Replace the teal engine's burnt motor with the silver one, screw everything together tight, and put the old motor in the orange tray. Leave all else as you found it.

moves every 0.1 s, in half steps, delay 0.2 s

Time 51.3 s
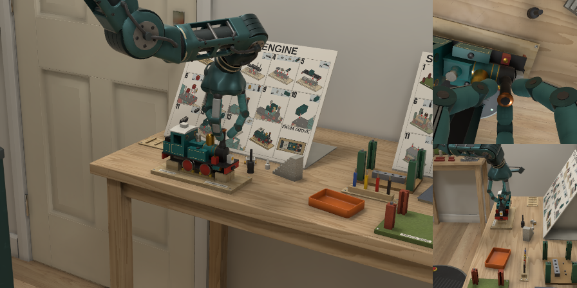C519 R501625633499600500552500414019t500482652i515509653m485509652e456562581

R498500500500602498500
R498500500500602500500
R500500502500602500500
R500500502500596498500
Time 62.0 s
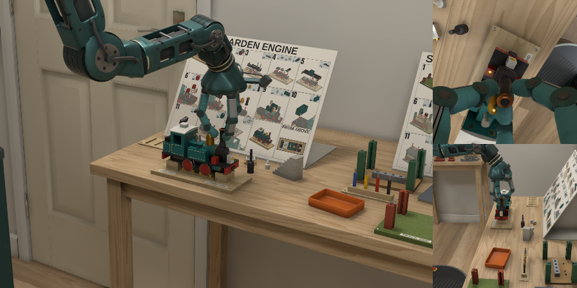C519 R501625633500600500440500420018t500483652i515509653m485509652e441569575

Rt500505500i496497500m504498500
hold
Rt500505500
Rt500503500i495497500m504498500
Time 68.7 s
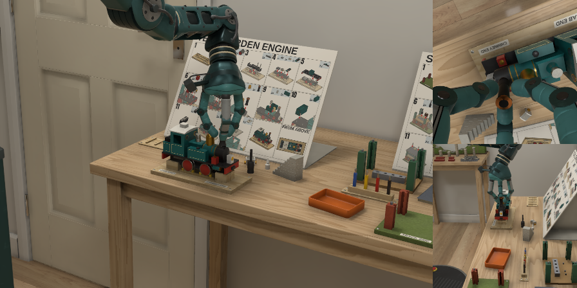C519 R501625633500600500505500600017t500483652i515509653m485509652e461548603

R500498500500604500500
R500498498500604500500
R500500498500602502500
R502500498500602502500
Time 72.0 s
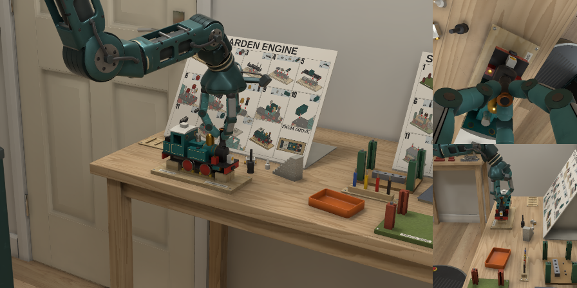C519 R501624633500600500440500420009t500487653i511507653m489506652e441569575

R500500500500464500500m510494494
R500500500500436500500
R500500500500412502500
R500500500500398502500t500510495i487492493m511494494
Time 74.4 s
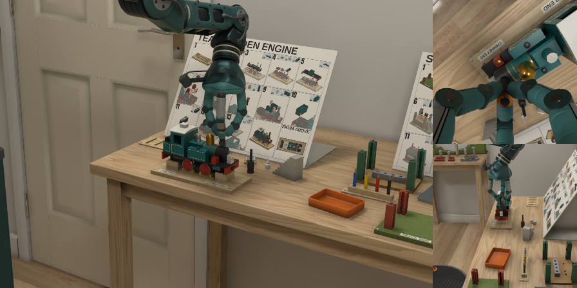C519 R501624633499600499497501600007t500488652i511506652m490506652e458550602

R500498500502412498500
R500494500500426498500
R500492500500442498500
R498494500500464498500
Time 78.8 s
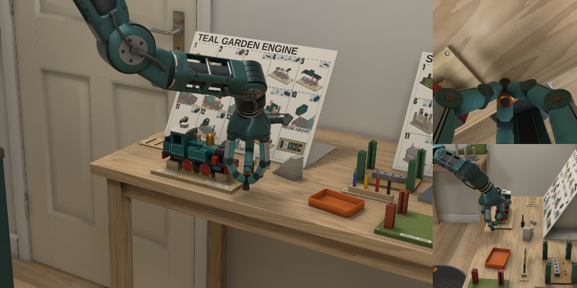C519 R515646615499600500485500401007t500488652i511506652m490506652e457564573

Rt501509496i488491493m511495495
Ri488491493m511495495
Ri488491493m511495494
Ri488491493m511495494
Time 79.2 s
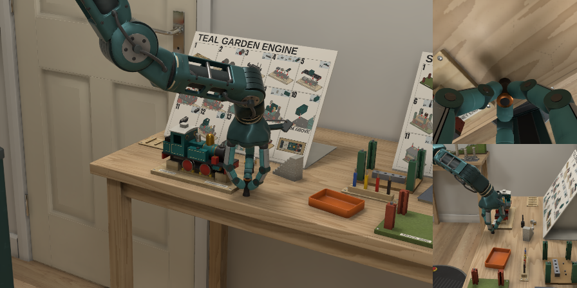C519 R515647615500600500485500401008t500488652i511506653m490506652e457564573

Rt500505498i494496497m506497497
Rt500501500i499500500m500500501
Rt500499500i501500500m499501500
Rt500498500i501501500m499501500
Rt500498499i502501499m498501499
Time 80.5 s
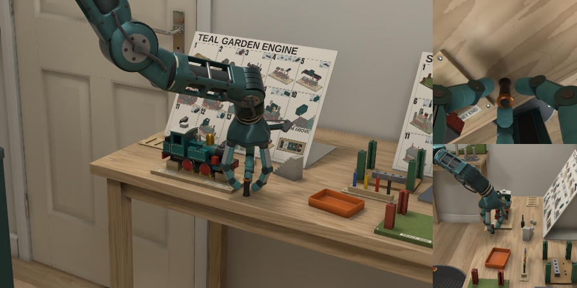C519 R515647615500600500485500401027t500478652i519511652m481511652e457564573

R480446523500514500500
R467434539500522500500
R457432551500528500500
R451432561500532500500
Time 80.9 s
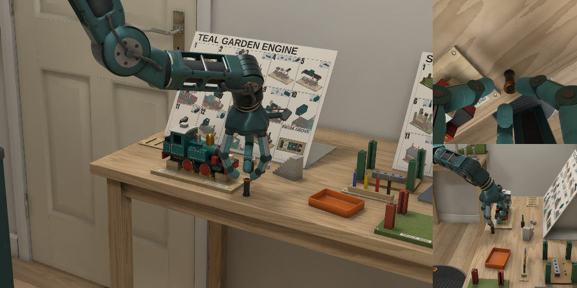C519 R512638619500600500479500402028t500478652i519511652m481511652e450567573

R447434564500534500500
R447444560500532500500
R449460550500528500500
R459484536500520502500
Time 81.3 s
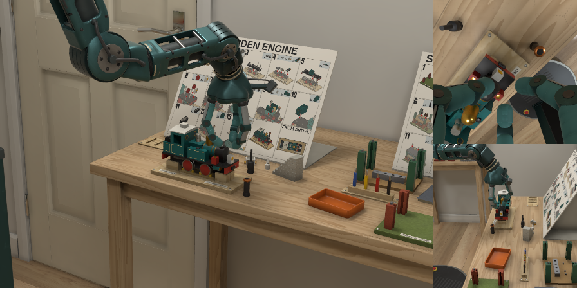C519 R502624631501600500458500409028t500478652i519511652m481511652e441569575

R472508522500512502500
R486526512502506502500
R495534505
R500526500
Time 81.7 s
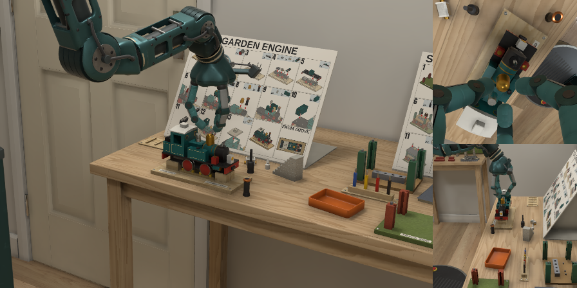C519 R495622637500600500446500416028t500478652i519511652m481511652e439570576

R500512500
hold
R500500500
hold
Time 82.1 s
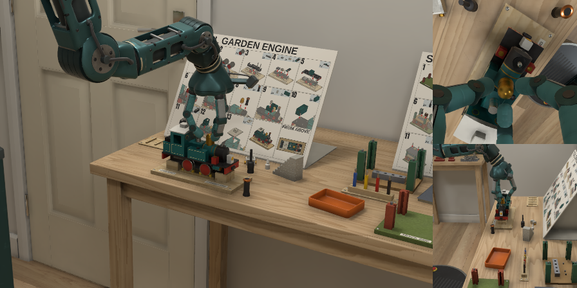C519 R494627638500600500446500416028t500478652i519511652m481511652e438570576

hold
hold
R502500500
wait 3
Rt500505500i496498500m504498500
hold
Ri496498500m504497500
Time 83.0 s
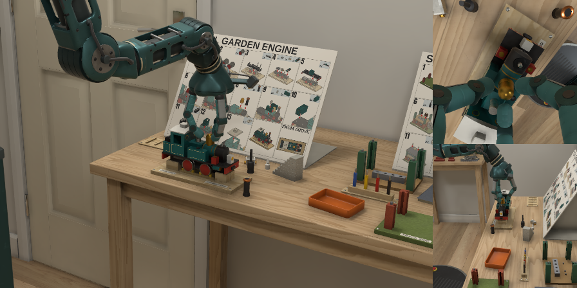C519 R495627638500600501446500416028t500478652i519511652m481511652e439570576

Rt500505500i496497500m505497500
Rt500504500i496498500
Rt500504500i496497500m505497500
Rt500505500i499500500m501500500
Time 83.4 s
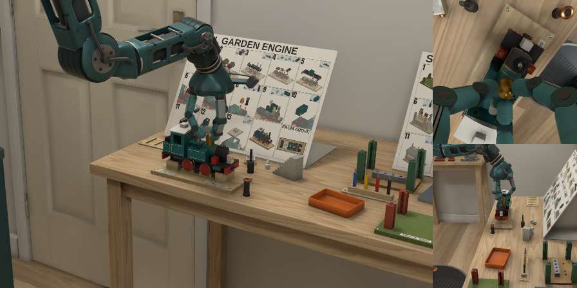C519 R495627638500600501446500416016t500484652i515508653m486508653e439570576

Rt500501500i498499499m502499499
Rt500505497i492495495m508495495
Rt500509494i485491491m515491491
Rt500513492i481489488m519489488
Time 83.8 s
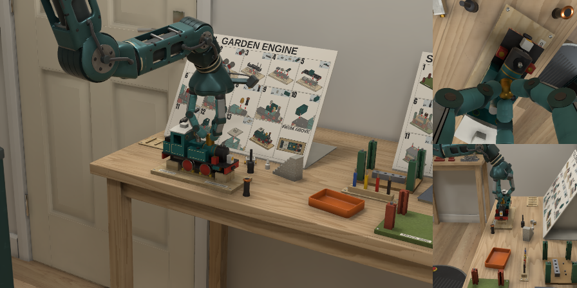C519 R495626638500600501446500416013t500487653i514508653m487508653e439570576

hold
R500500500500492500500t500512494
R500500500500476500500
R500500500498450500500
R500500500498424500500
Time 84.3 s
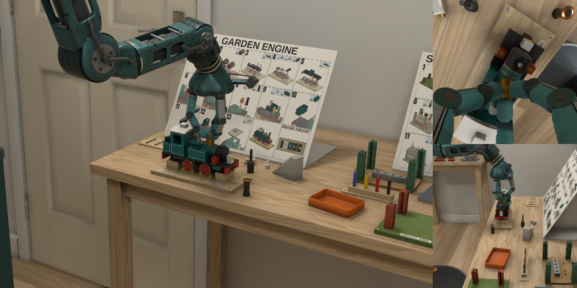C519 R494627638500600500450500414010t500488651i513507652m488507652e439570576

R500500500500406500500
R500500500502398500500
R500500500502398500500
R500500500500398500500
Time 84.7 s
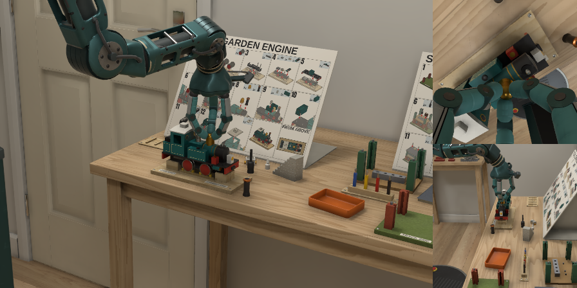C519 R494627638500600499502499400010t500488651i513507652m488507652e445567578

R500500500500398500500
R502500500500398502500
R502500500498398502500
R502500500498398502500
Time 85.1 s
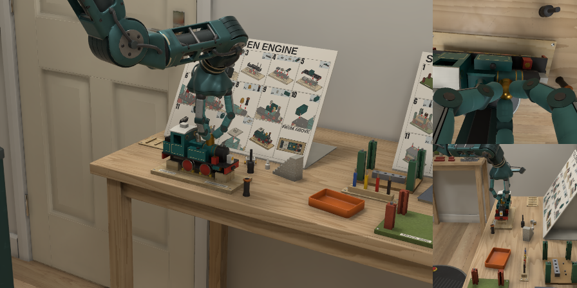C519 R494627638501600500568500426010t500488651i513507652m488507652e456561585

R500500500498398502500
R500500500500398502500
R500500500500398500500
R500500500500396500500
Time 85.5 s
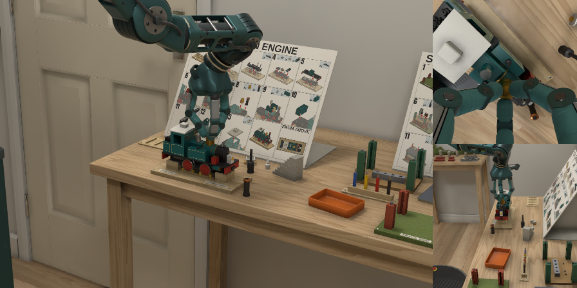C519 R494627637500600500599500489010t500488651i512507652m488507652e464551596

R500500500498396500500
R500500500498396500500
R500500500500398498500
R500500500500396498500
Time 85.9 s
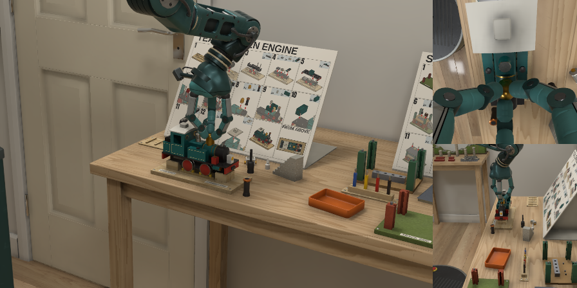C519 R494627637499600500582501558010t500488651i512507652m488507652e467541606

R500500500500396498500
R500500502498396498500
R500500502498398498500t500511494i482491489m518491489
R500502502500396498500m518491489
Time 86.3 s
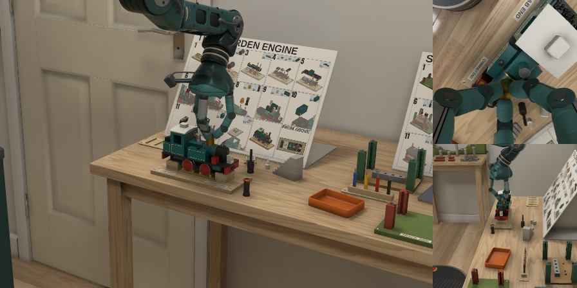C519 R494626637499600500523500597010t500488651i512507652m488507652e459547606

R500502500500396498500m518491489
R500500500500396498500i482491489m518491489
R500500500500396498500i482491489m518491489
R500502502503396496500i482491489m518491489
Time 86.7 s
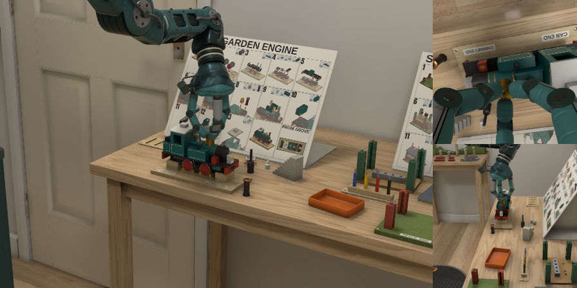C519 R495626637499600499453500588010t500488651i512507652m488507652e449557599

R500502502503396496500i482491489m518491489
R500500502502396498500i482491489m518491489
R500500500502398498500i482491489m518491489
R500502502502398498500i482491489m518491489
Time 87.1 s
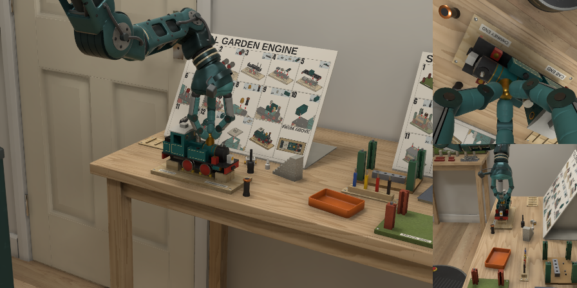C519 R495626637499600499406499534010t500488651i512507652m488507652e441565588

R500502502502396498500i482491489m518491489
R500502502502396498500i482491489m518491489
R500500500503420496500i482491489m518491489
R502500500503458496500i482491489m518491489
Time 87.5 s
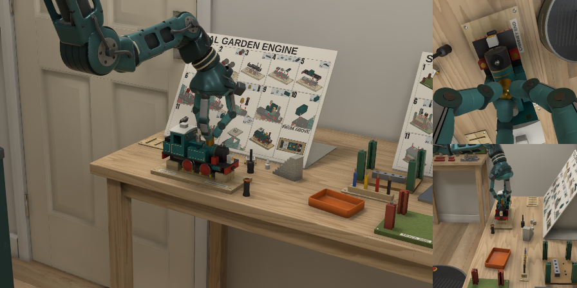C519 R495626638499600499407499464010t500488651i512507652m488507652e438569579

Ri482491489m518491489
Ri482491489m518491489
Ri482491489m519491489
Rt500506497i490495495m510496495
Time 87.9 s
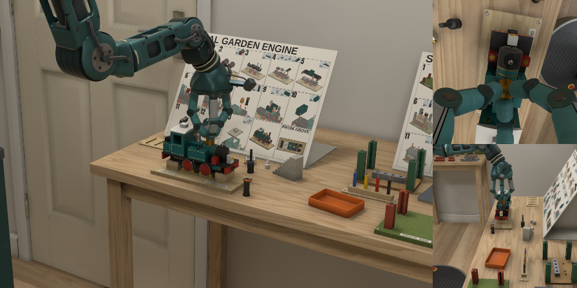C519 R495626638500600500420500440009t500488651i512507652m488507652e437570577

Rt500499500i499500500m501500500
R500500500500508500500i501500500m499500500
R500502500500516500500t500498500i501501500m499501500
R500502500500538500500t500498500i502501500m499501500
R498502500500570502500t500497500i502501500m498501500
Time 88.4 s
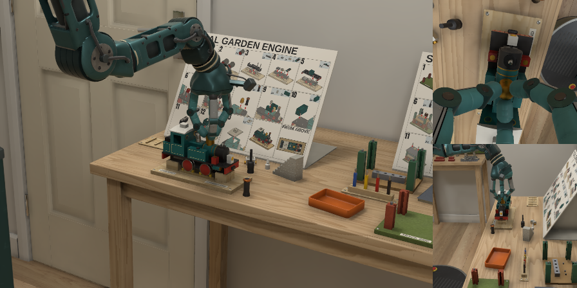C519 R495626638501600500418500443013t500486652i514508652m487508653e437570577

R498502500500594502500t500497500i503502500m498501500
R500500500500602500500i501501499m498501499
R500498502500604498500
R500498502500604498500
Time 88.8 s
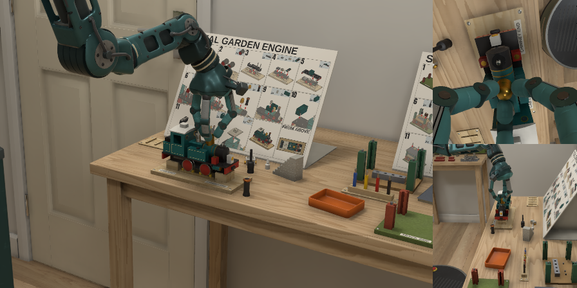C519 R494627637499600500400499490018t500483652i516509652m485509653e439568583

R500500502498602500500t500499500i501500500m499501500
R502500500498602502500t500498501i501501501
R502498502498602502500
R502498502500604502500m499500501
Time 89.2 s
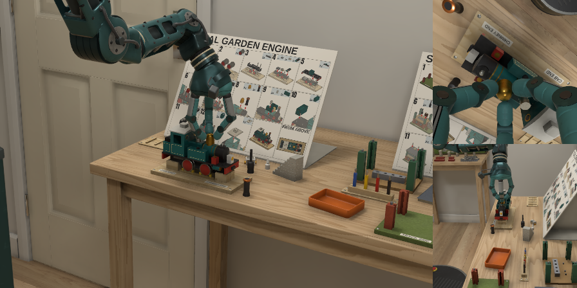C519 R494627637500600500419500559020t500482652i516509652m484509652e445561594

R502500500500604500500t500499500
R500500500498602500500
R500498500498602502500
R502498502500602502500
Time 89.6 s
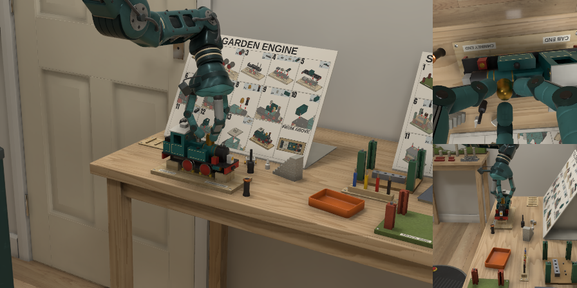C519 R494627637500600500479500598022t500481652i517510652m483510653e455551604

R502500500500602500500
R500500498500604500500
R500498498500604500500
R500498498500602500500
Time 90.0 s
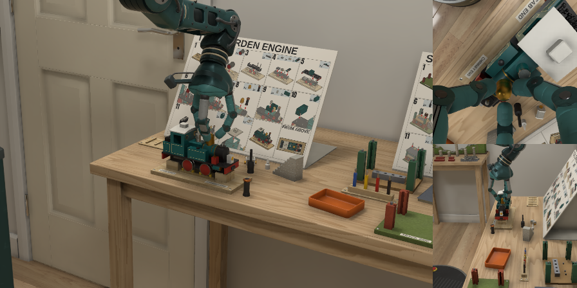C519 R494627638500600500550500587022t500480652i517510652m483510653e465541607

R500500498500602500500
R500500498500602500500
R500500500500604500500
R500500500500604500500
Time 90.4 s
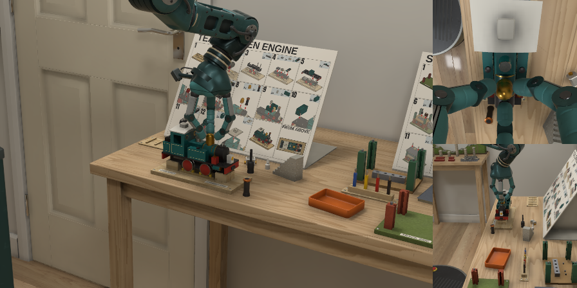C519 R494627637500600499595500532023t500480652i517510652m483510653e466547600

R500502498500602500500
R500502498502602500500
R498502498502602498500
R498500498500602498500
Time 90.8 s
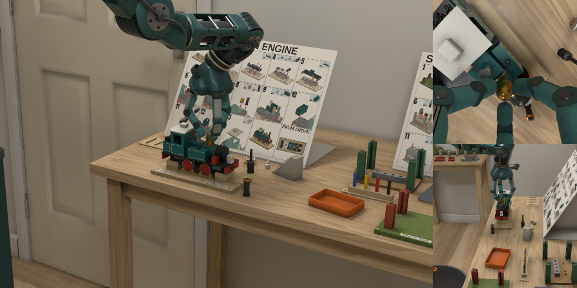C519 R495627638500600499592500460023t500480652i517510652m483510653e460557589

R498500498500602500500
R498500500502604500500
R498502500500604498500
R500500500500602498500
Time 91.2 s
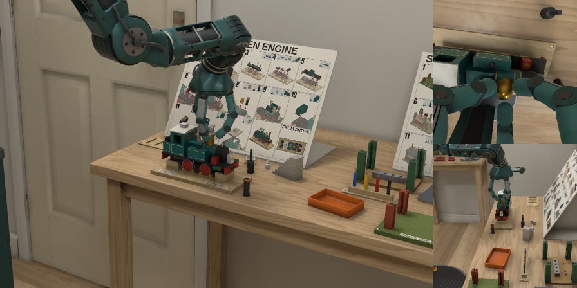C519 R495627637499600500542500409023t500480652i517510652m483510653e449566580

R498500500500602500500
R498500500500602500500
R500500502500580498500
R499500504500542498500
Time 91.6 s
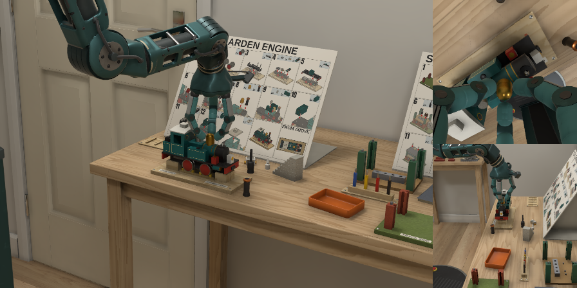C519 R494627637499600500471500404023t500480652i517510652m483510653e440569576

hold
hold
hold
hold
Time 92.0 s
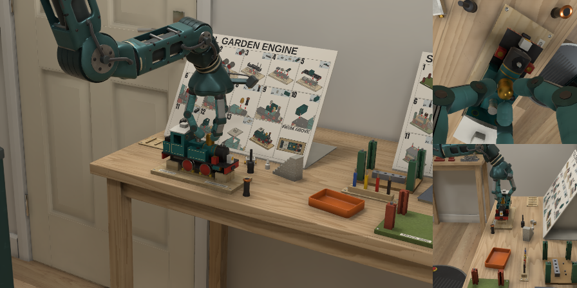C519 R494627638500600500446500416023t500480652i517510652m483510653e438570576

hold
R498500498
hold
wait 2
Rt500505500i496498500m505497500
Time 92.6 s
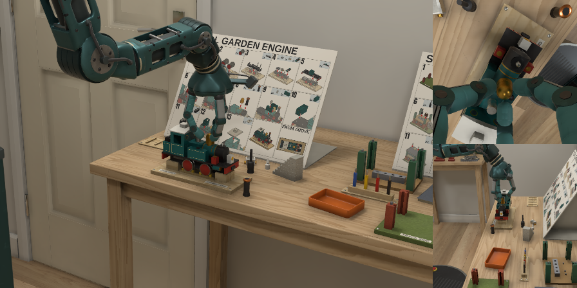C519 R494627637500600500446500416023t500480652i517510652m483510653e438570575

hold
Ri496497500m505497500
Rt500499500i495497500m505497500
Rt500499500m501499500
Rt500505498i495497497m506497497
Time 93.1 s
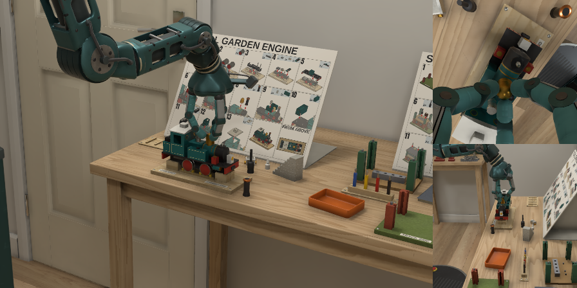C519 R494627637500600500446500416014t500484653i513508653m487507653e438570575

Rt500509496i491495494m511494493
Rt500512495i487492491m515491491
R500500502500492500500
R500500502500476500500
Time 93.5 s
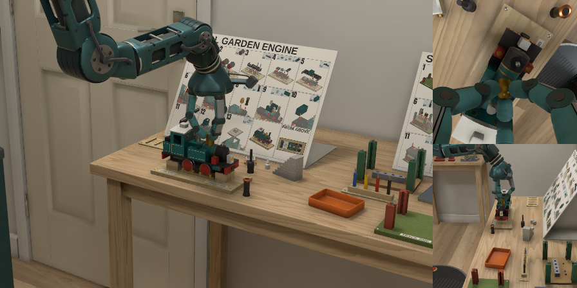C519 R494627637500600500446500416011t500485652i512507652m488507652e438570575

R500500502500450500500
R500500502500422500500
R500500502500406500500
R500500502500398500500
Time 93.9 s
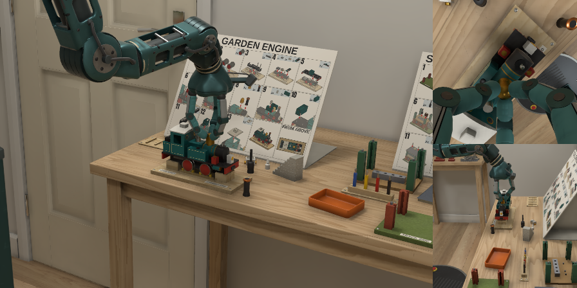C519 R494627637500600500476500403011t500486652i512507652m489507652e441569576

R499500504500398502500
R499500504502398502500
R497500504500398502500
R498500502500396502500
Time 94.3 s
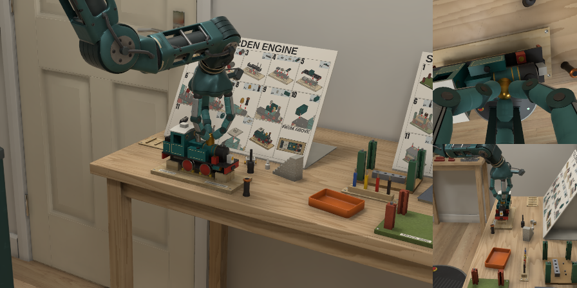C519 R494627637500600500545500411011t500486652i512507652m489507652e450565581

R496500501500396502500
R496500501500398502500m514493492
R496500501498398500500m514493492
R496500501498398500500i487493493m514493492
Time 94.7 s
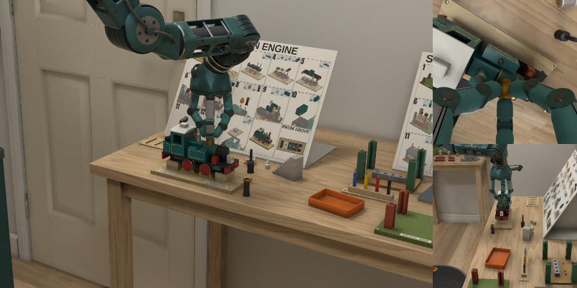C519 R495627637500600500593500463011t500486652i512507652m489507652e461556590

R496500501498398502500i487493493m514493492
R496500501498398502500i487494493m515494492
R496500499500396500500i487494493m515494492
R496500499500396500500i487494493m515494492
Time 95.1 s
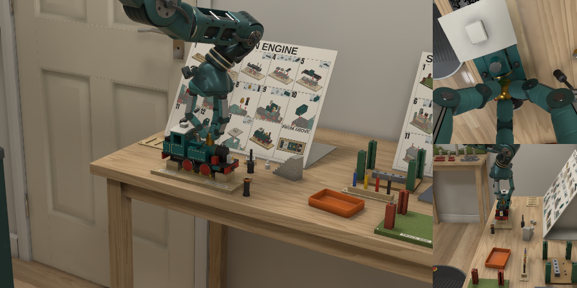C519 R495627637499600500594501533011t500486652i512507652m488507653e467545601

R496500499498396500500i487494493m515494492
R496502499498396498500t500510495i487494493m515494492
R498502500500396498500i487494493m515494492
R498502500500396498500i487495493m515494492
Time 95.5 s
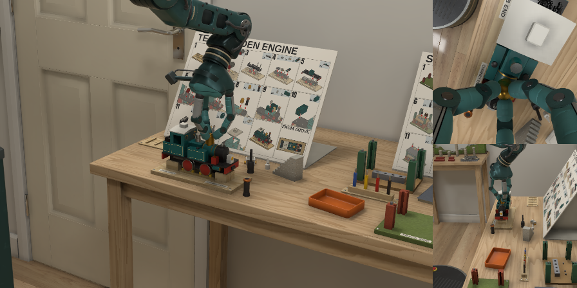C519 R494626637499600500548500588011t500486652i512507652m488507653e464542607

R498502500500396498500i487495493m515494492
R498502500500396498500i487495493m515494492
R500502500500396498500i488495493m515494492
R500502500501396496500i487495493m515494492
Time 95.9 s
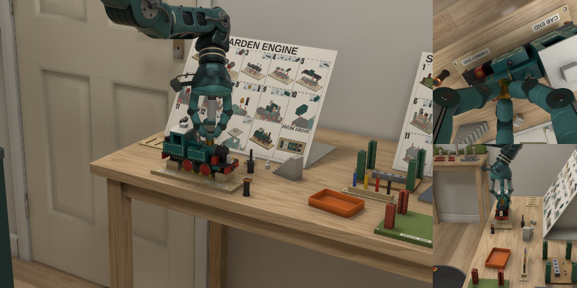C519 R494626637498600501478499598010t500486652i512507652m488507653e454553603

R500502500501398496500i487495494m515494492
R500502500501398496500i487495493m515495491
R500502500501396496500i487495494m515495492
R500502500503396496500i487495493m515495492
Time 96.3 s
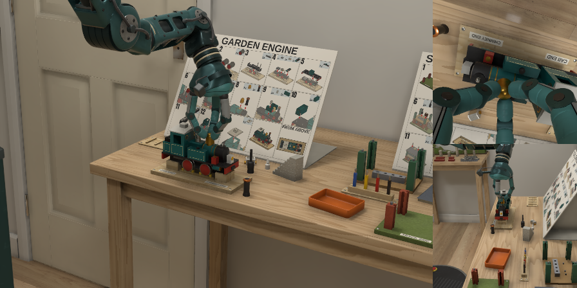C519 R494626638498600500419499559010t500486652i512507652m489507652e444562593

R500502500502396498500i487495493m515495492
R502502500502398498500i487495493m515495492
R502502500502398498500i487495493m515495492
R500502500502398498500i487495493m515495492
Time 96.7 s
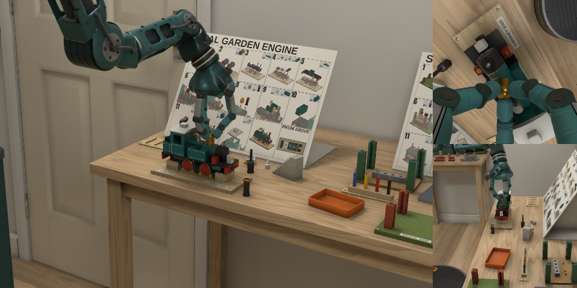C519 R494626637498600499400498490010t500486652i512507652m489507652e439568583

R502502502503418496500i487495493m515495492
R502502502503456496500i487495493m515495492
Ri487495493m515495492
Ri487495493m515495492
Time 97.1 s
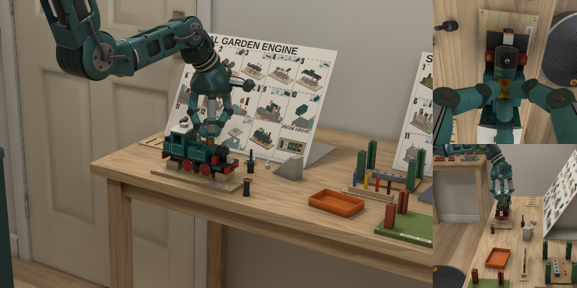C519 R494626637500600499420500440010t500486652i512507652m489507652e437570577

Ri487495493m515495492
R502502502502502500500t500505498i493498497m508498497
Rt500499500i499500500m501500500
R502502502502508500500i501500500m499500500
R502502502500518498500t500498500i501501500m499501500
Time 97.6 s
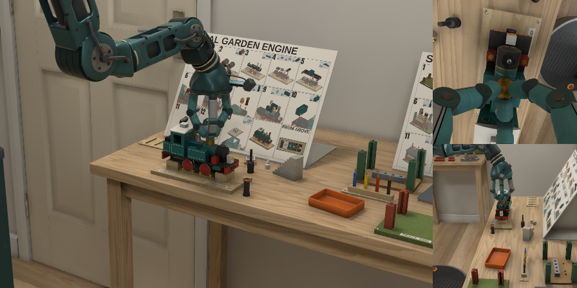C519 R494626637500600500420500440011t500486652i512507652m488507653e437570577

R500502502500540498500t500498500i502501500m498501500
R500502502500570500500t500497500i502501500m498501500
R500502500500594500500i502501500m497502500
R502500500500602500500t500498500
